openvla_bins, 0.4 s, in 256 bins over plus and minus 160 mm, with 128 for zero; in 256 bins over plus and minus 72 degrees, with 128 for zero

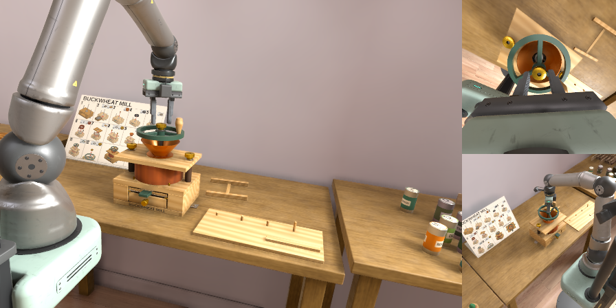R -218 -107 1027, -10 95 29, 90 -4 44, 38. Base. Camera 499, 10 -95 -30

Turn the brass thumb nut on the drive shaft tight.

121 95 85 131 103 120 140 128 128 128
